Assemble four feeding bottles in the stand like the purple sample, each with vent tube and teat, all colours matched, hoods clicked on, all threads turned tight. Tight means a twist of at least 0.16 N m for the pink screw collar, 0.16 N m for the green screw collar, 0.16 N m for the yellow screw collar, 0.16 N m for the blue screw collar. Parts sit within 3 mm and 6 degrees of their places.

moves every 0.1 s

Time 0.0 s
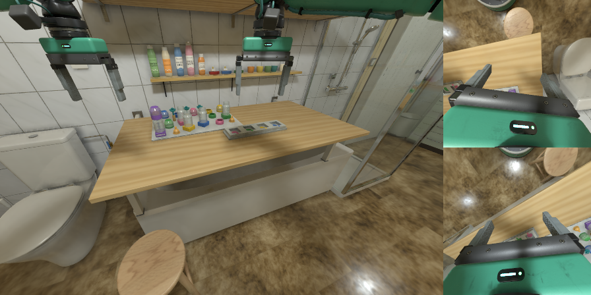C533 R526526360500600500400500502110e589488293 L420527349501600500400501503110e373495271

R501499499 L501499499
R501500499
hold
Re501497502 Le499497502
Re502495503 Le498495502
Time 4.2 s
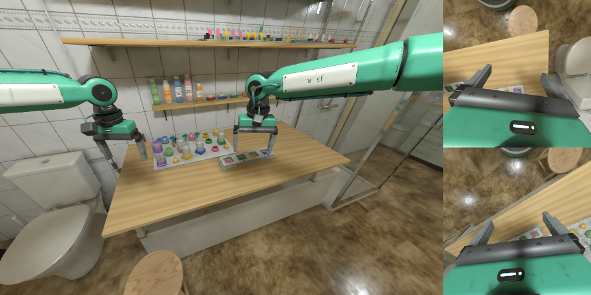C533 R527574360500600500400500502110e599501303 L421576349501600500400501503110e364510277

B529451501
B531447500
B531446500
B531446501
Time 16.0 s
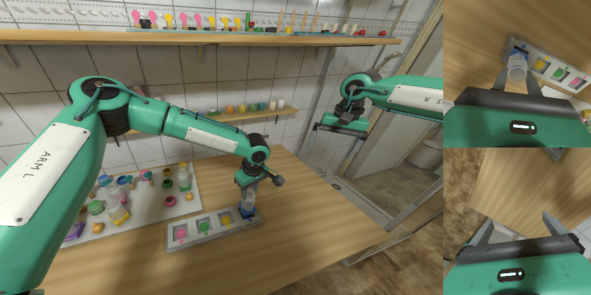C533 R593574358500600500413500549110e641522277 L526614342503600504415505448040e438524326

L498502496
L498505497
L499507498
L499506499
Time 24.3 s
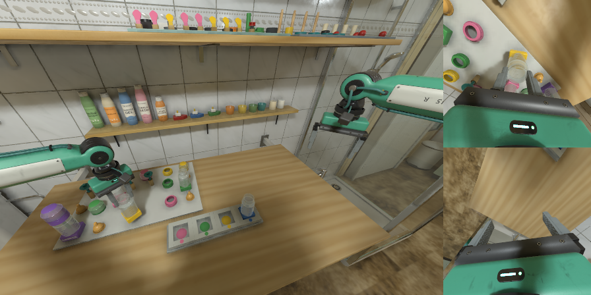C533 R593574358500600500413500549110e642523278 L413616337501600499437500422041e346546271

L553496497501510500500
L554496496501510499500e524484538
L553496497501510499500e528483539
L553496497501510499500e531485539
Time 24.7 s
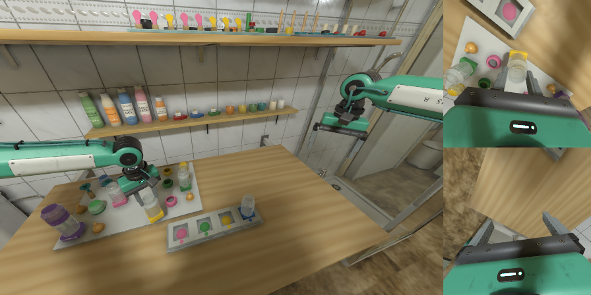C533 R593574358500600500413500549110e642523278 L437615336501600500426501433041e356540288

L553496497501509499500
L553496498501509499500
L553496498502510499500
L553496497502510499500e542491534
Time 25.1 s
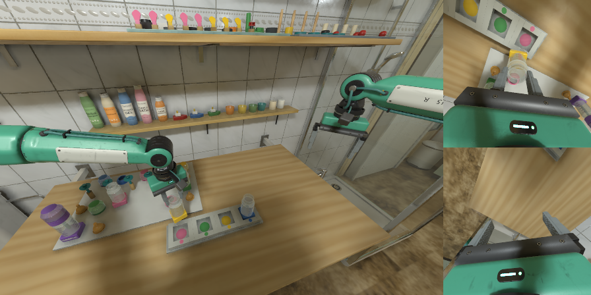C533 R593574358500600500413500549110e642523278 L457613335501600502418502443041e372535304

L553496497501510499500e545490532
L552496497501510499500e545493529
L552497497501510499500e547497527
L552497497502510499500e547498524
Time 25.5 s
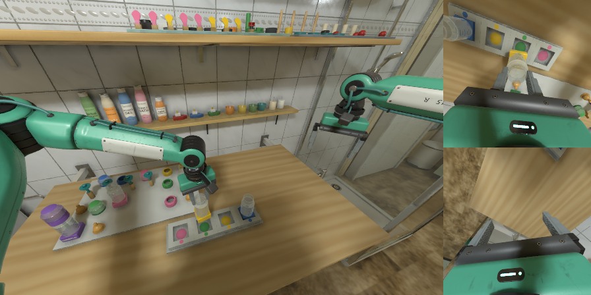C533 R593574358500600500413500549110e642523277 L484612334502600503409503458041e392531317

L548499497502509499500e544500520
L542500498501508499500e540501516
L532502498501506500500
L523504498501505500500
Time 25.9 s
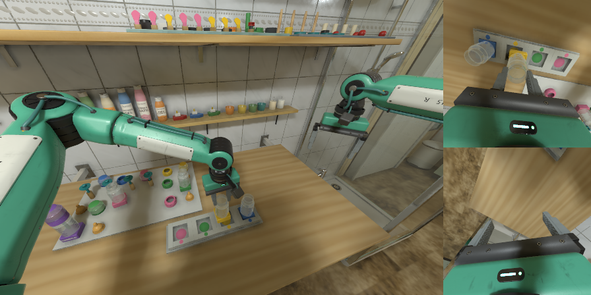C533 R593574358500600500413500549110e641523277 L501613334502600504405504469041e409531325

L513505498
L505505499
L501503499500501500500
hold
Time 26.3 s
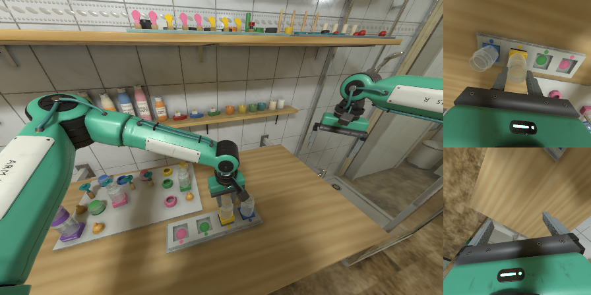C533 R593574358500600500413500549110e642523277 L504615334503600504404504471041e414532326

hold
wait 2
L498499499
L497499499
hold
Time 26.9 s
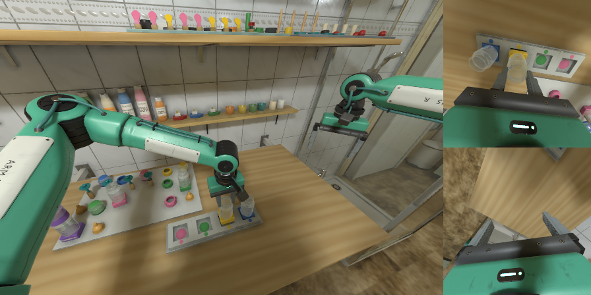C533 R593574358500600500413500549110e641523277 L504615334503600504404504471041e413532326

hold
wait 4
L499502500
L499505500
L499505500
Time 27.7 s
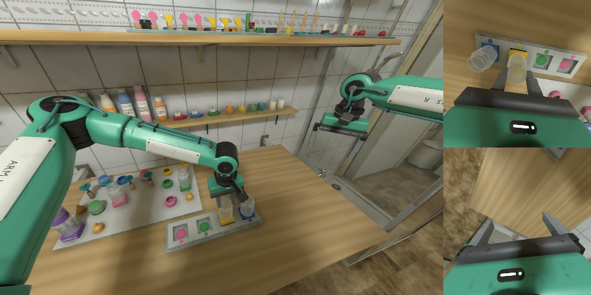C533 R593574358500600500413500549110e641523277 L504617334503600504404504471041e413533326

L499504500
L499502499
L499501498
hold
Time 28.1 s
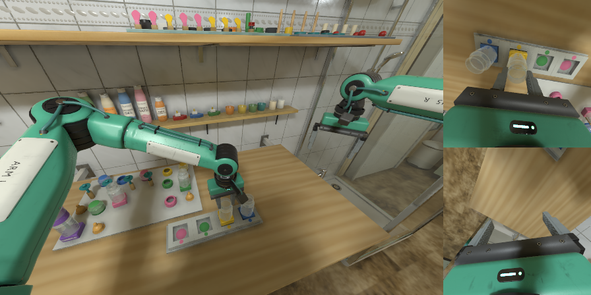C533 R593574358500600500413500549110e641523277 L504618334503600504404504471041e414534327

L499501498499500500500
L499503500498500501500
L500504502497500502500
L500506502497500502500
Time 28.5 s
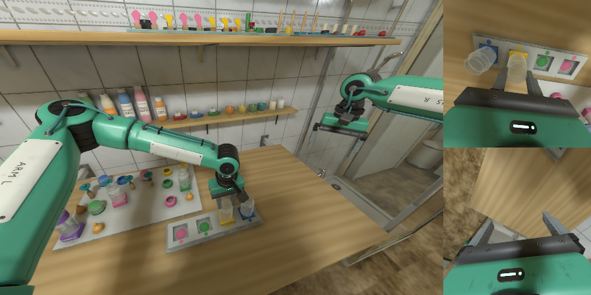C533 R593574358500600500413500549110e641523277 L504620335501600501404501471041e415536327

L500507501498500501500
L499506500
L499504499
hold
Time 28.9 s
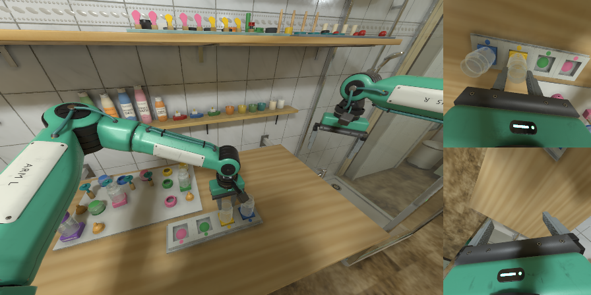C533 R593574358500600500413500549110e642523278 L504622335501600499404500471041e416538328

hold
hold
hold
L499501499500500500515
hold
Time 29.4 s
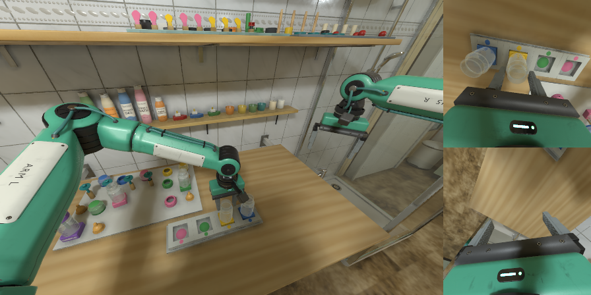C533 R593574358500600500413500549110e641523278 L504622335500600499404500471056e416538328

hold
hold
L499497498
L499490499
L497482501
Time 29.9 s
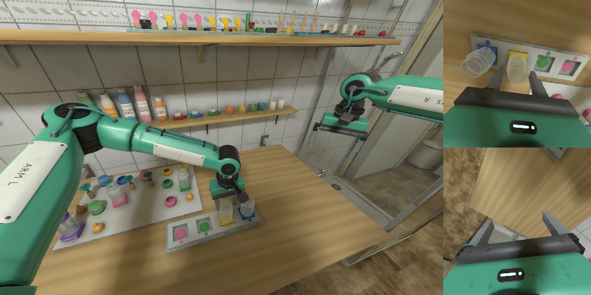C533 R593574358500600500413500549110e641523277 L504621335500600499404500471056e416537328

L490476507e490488494
L481476515500499500500e483489492
L470482524e476497492
L463490531500499500503e471503492
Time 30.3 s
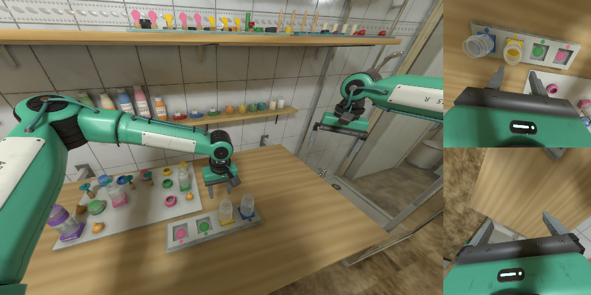C533 R593574358500600500413500549110e641523278 L497611342500600500404500470056e407533325

L459496534e472506492
L459499534e474508492
L461500533e479508493
L460501533500499500500e481507493
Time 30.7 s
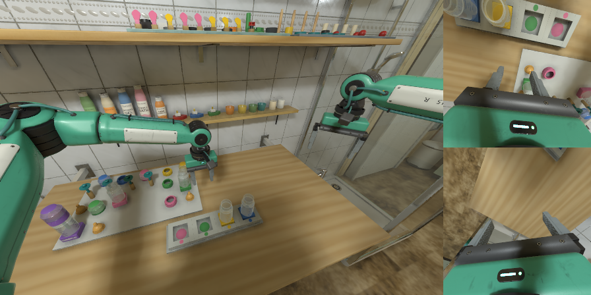C533 R593574358500600500413500549110e642523277 L480611357501600499405500470059e396535321

L460501533
L461501533
L463502531
L467503527
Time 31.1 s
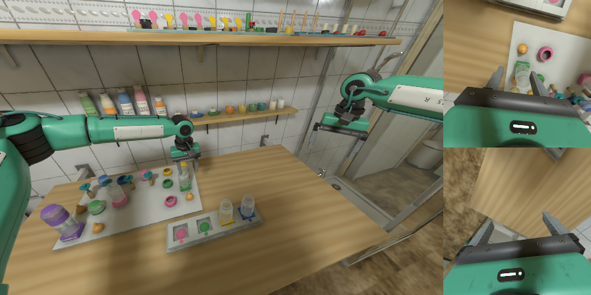C534 R593574358500600500413500549110e642523277 L463612373501600499405501469059e388539318

L475504521
L482504515501499500500
L489504509
L494504504e503501502
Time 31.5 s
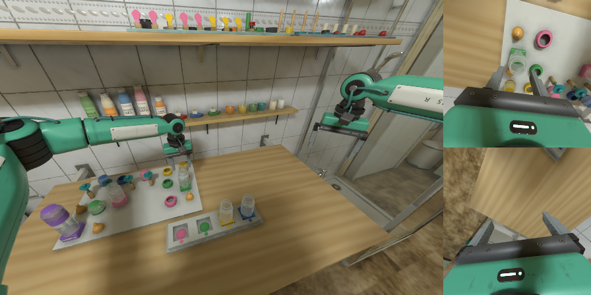C534 R593574358500600500413500549110e642523277 L454614380501600500405501468059e386542317

L497502500
L499500499
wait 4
L500499499
hold
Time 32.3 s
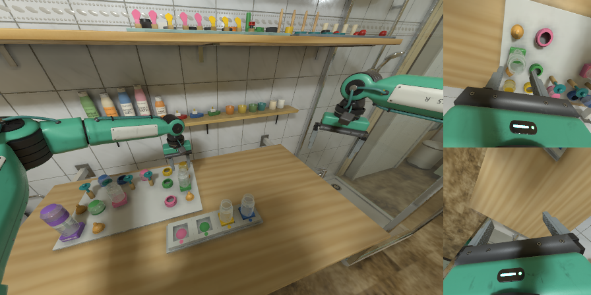C534 R593574358500600500413500549110e642523277 L454615381501600500405501468059e386541317

L500499499
hold
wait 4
L500510498
L501520497
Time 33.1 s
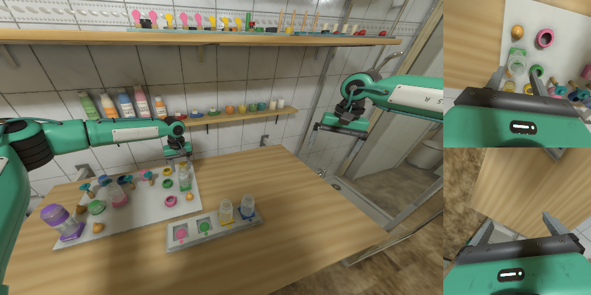C533 R593574358500600500413500549110e642523277 L454618381501600500405501468059e386542318

L500519497
R499499499 L500511498
L500505498
L500500499500500500500
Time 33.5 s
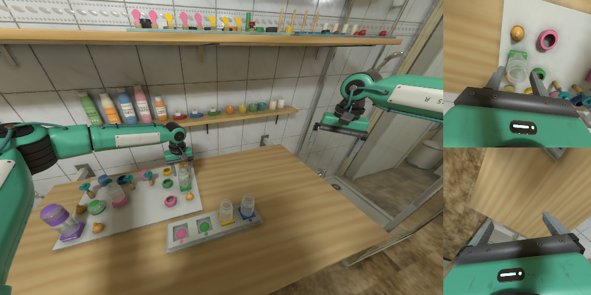C533 R593574358500600500413500549110e642523277 L454623380501600500405501468059e387545318

L499499499
L499499499500500500471
hold
hold
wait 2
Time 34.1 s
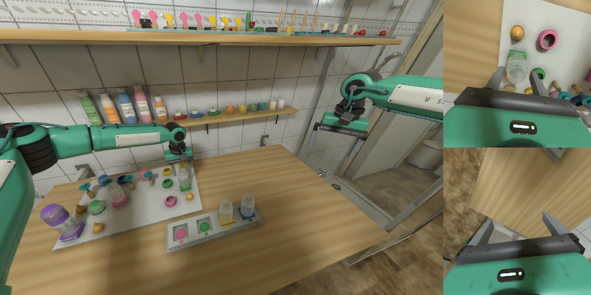C534 R593574358500600500413500549110e642523277 L454623380501600500405501468057e387545318

hold
hold
hold
L500494499
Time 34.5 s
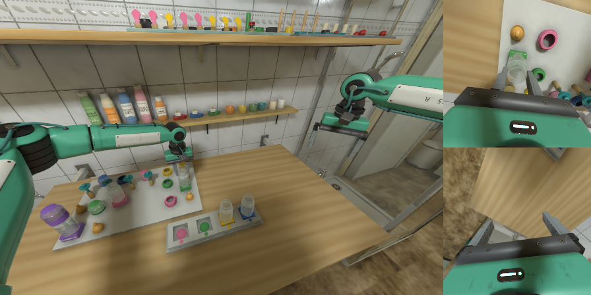C534 R593574358500600500413500549110e642523277 L454622380501600500405501468041e387545318

L500485499
L500475497e502488499
L502467493e501483497
L507464485500501500500e500483496
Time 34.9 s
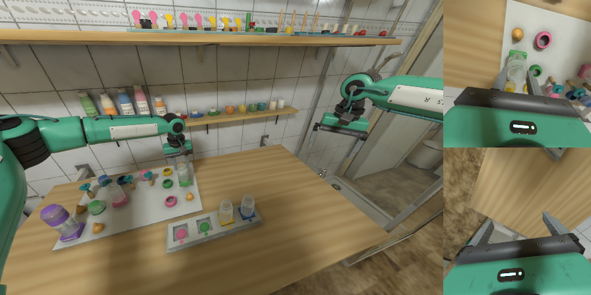C534 R593574358500600500413500549110e642523277 L455611378501600500405501468041e386540317

L513468473e498484494
L519478463e497487494
L522492457501501499500e498492496
L523504455e499496498
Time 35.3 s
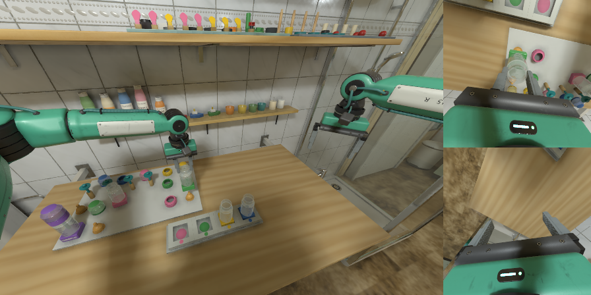C533 R593574358500600500413500549110e642523277 L464604362501600501405501470041e384534314

L523510455501501499500e502499501
L524512456501501499500e504500503
L524513455501501499500e508500505
L522512457501501499500e510500506
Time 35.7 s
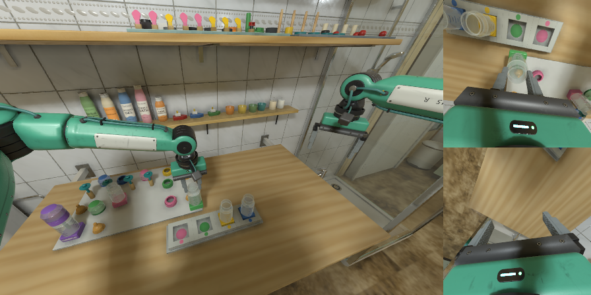C533 R593574358500600500413500549110e642523277 L474610342502600503404503471041e386533314

L520510461502501499500e510500506
L517509467e511500507
L513508474500500499500e509500506
L509506482
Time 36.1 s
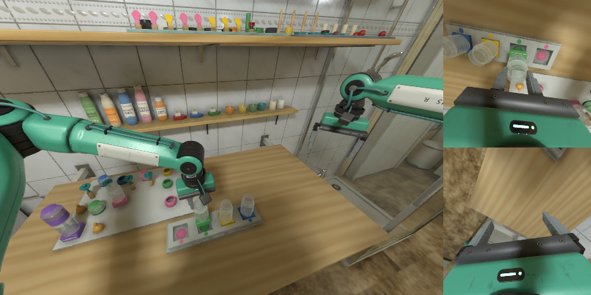C533 R593574358500600500413500549110e642523278 L481614329503600504404504472041e390532317

L505504488
L502502494
L500501497
hold
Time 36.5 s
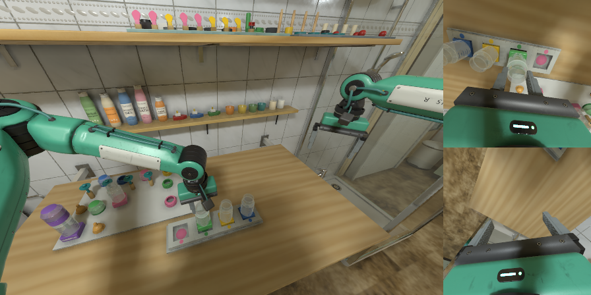C533 R593574358500600500413500549110e642523278 L483615327503600504404504472041e392533318

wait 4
L499502500500501500500
L500505500
L500505500
L499503499
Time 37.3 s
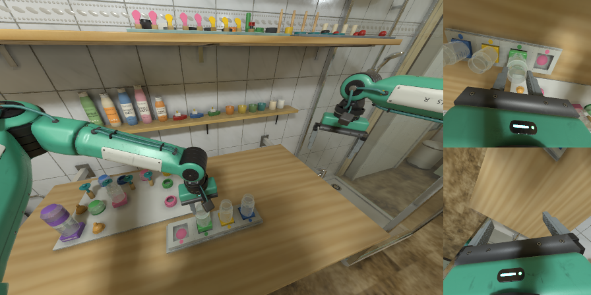C533 R593574358500600500413500549110e642523277 L483617328503600504404504473041e392534319

L499502498
L499501498
L499501498
L499501498
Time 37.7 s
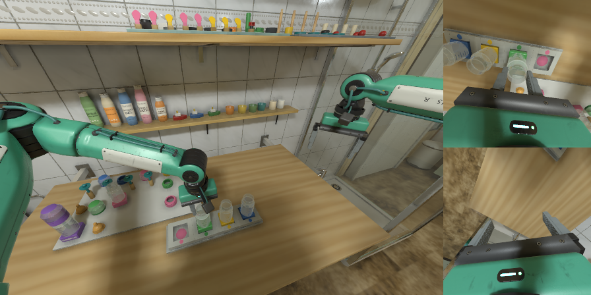C533 R593574358500600500413500549110e642523278 L483618327503600504404504473041e392535319

L499502500498500501500
L500504502496500502500
L501506502497500502500
L501507501498500501500
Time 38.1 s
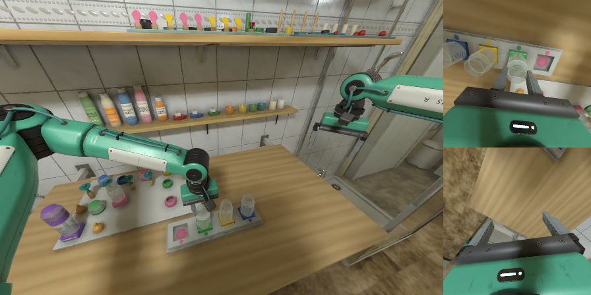C533 R593574358500600500413500549110e642523277 L483620328501600500404501472041e394536320

L500506500
L499504500
hold
L499501499
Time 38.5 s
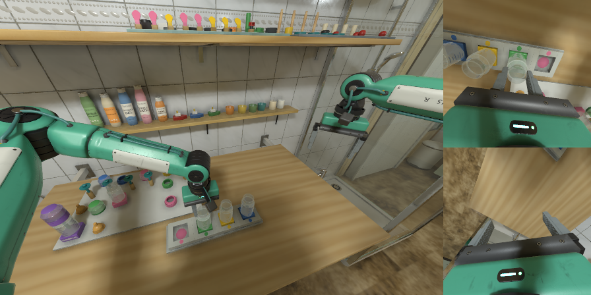C533 R593574358500600500413500549110e642523278 L483622329501600499404500472041e395537321

hold
hold
L499501499500500500515
hold
hold
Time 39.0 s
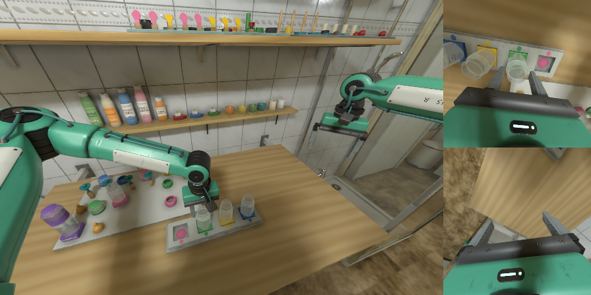C533 R593574358500600500413500549110e642523278 L483622328500600499404500472056e395537321

hold
L499494499
L498485499
L493477500500499500500
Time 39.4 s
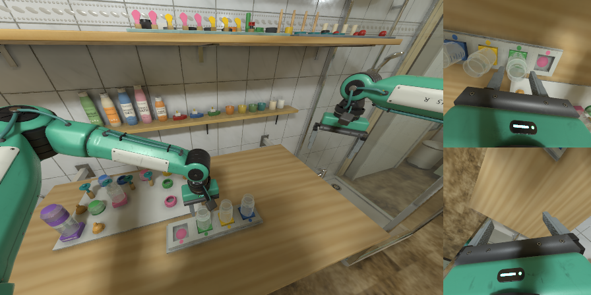C533 R593574358500600500413500549110e642523277 L483621328500600499404500472056e394536320

L486471503500498500500e485486488
L473474507500497500500e475489482
L459482511500497500500e464497477
L450491513500497500503e460505474
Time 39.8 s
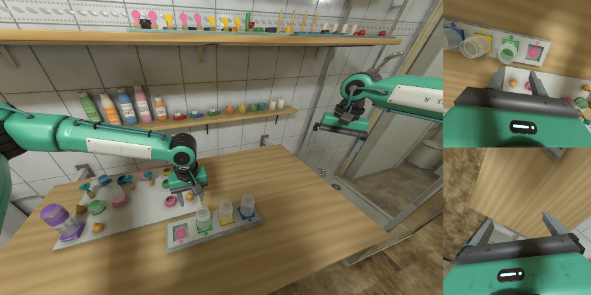C533 R593574358500600500413500549110e641523278 L472609332500600499405500469056e383532312

L448498514500497500500e461509473
L448502514500496500500e465511473
L449503514500496500500e468511473
L449503514500497500500e471512473
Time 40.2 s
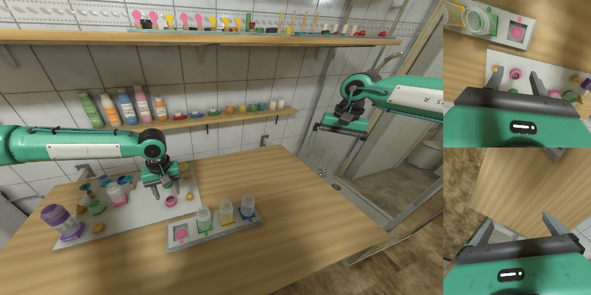C533 R593574358500600500413500549110e642523278 L449610339501600499407501464059e366536299

L449503514500497501500e474512474
L449504514500496501500e478513476
L449504514501496501500e480511476
L449503513500496501500e483511478
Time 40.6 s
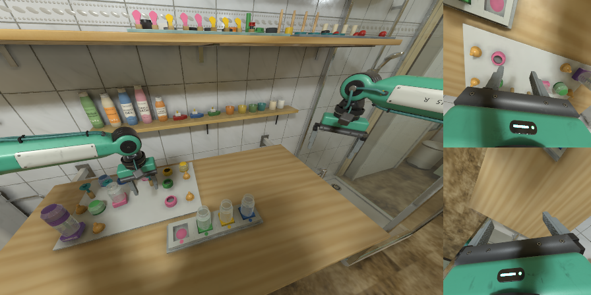C533 R593574358500600500413500549110e642523278 L427612346501600499409501459059e355542287

L450503513500497500500e486510480
L450503514500497500500e488509482
L449503514501496501500e490507484
L451503513501496501500
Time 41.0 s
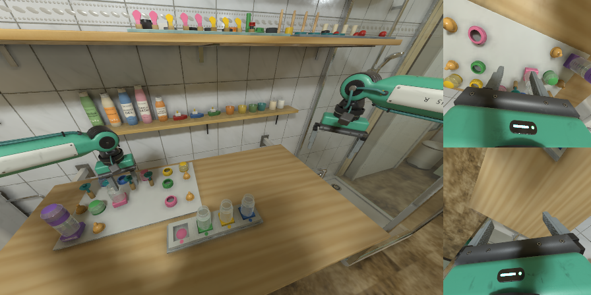C533 R593574358500600500413500549110e642523278 L404613352501600500411501454059e349546277

L457502512500497500500
L464502510500498500500
L472502507500498501500
L480500505
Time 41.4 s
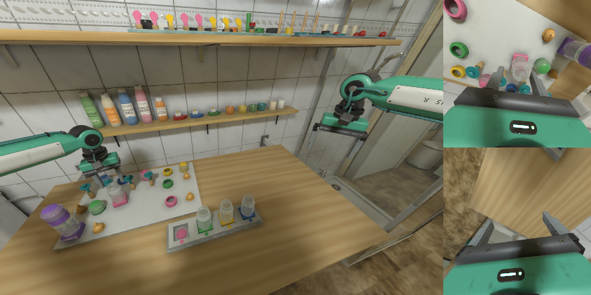C533 R593574358500600500413500549110e642523278 L387615357501600499413501450059e347549273

L487499503
L494499501501499500500
hold
L500499499
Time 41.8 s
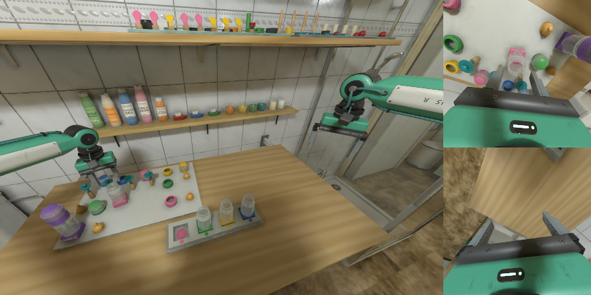C533 R593574358500600500413500549110e642523278 L384615359501600500414501449059e346549273

hold
hold
hold
hold
L501499499
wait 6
L501510499
L501520500e503501507
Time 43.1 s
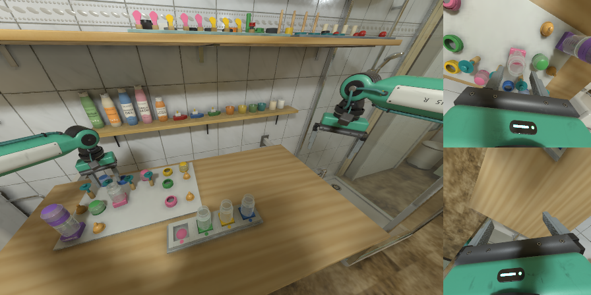C533 R593574358500600500413500549110e642523278 L384617359501600500414501449059e346550273

L501518500
L501510500
L500505499
hold
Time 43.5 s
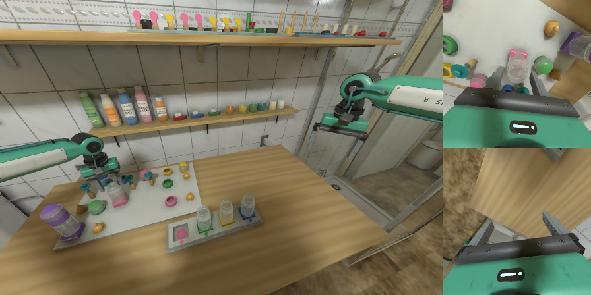C533 R593574358500600500413500549110e642523278 L384623359501600500414501449059e347550274

hold
L501499499500500500471
hold
hold
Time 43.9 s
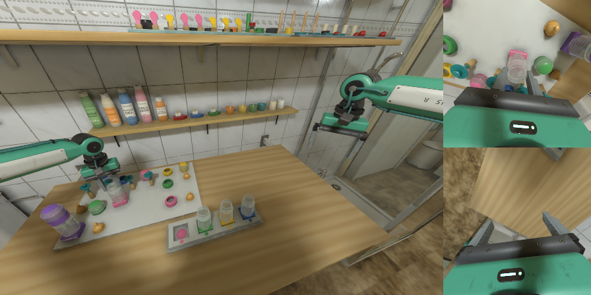C533 R593574358500600500413500549110e642523278 L384623359501600500414501449041e347550274

hold
L501497498
L503490498
L506484496500501500500
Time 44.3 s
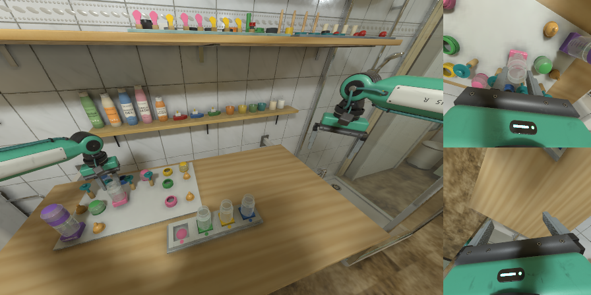C533 R593574358500600500413500549110e642523278 L385620359501600500414501450041e347550274

L518484490500502500500
L531487484500502500500
L541491479500503500500e503492504
L546494476500504500500
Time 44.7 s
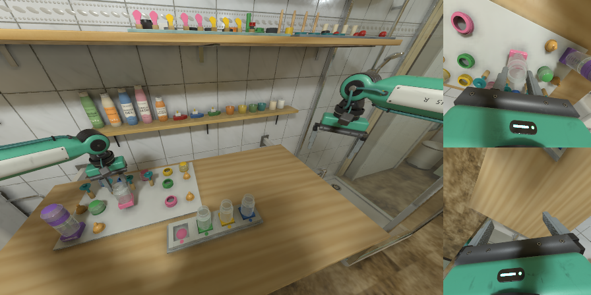C533 R593574358500600500413500549110e642523278 L399616351501600500412501453041e347548274

L548494476500504500500
L549495476500504499500
L549496475501504499500
L549496475501504499500e511491518
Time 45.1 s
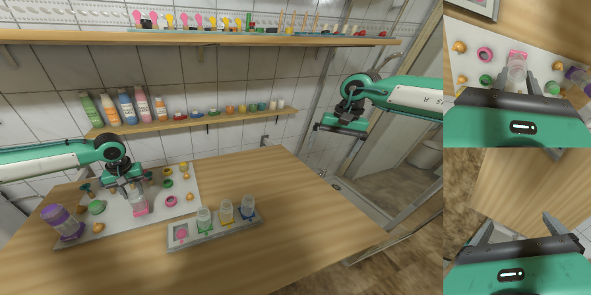C533 R593574358500600500413500549110e642523278 L421614340501600501409501459041e350546279

L550495476501504498500e514488521
L550495476501503499500e516488524
L549496476502503499500e521488527
L548497476502504499500
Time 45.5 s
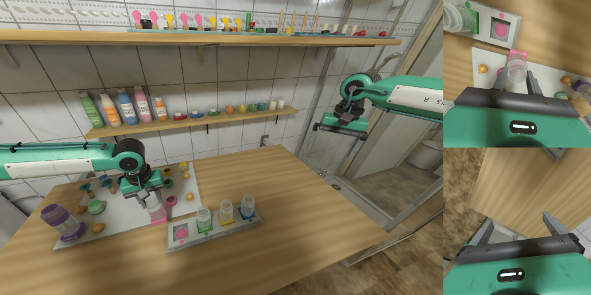C533 R593574358500600500413500549110e642523278 L443612330502600504407503464041e357540289

L545498477501504499500
L540499480501503499500
L531502484501503499500
L523504488e517495517
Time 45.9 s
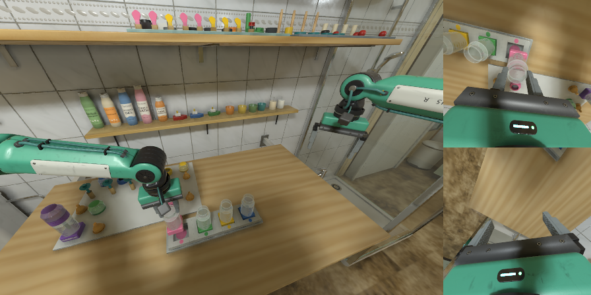C533 R593574358500600500413500549110e642523278 L457613323502600505405504468041e367537300

L513505492500501499500
L506505496
hold
hold
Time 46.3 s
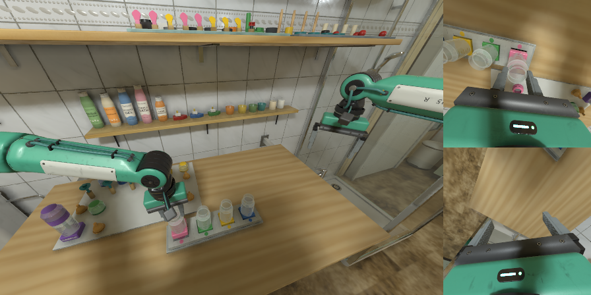C533 R593574358500600500413500549110e642523278 L461615321503600505405505469041e371536303

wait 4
L499500499
hold
hold
L499499499
hold
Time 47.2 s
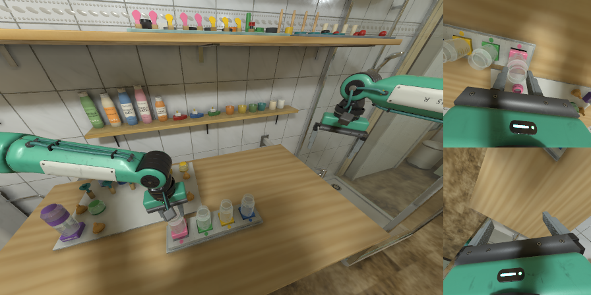C533 R593574358500600500413500549110e642523278 L461615321503600505405505469041e370536303

hold
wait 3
L500502499
L501505500
L500505500
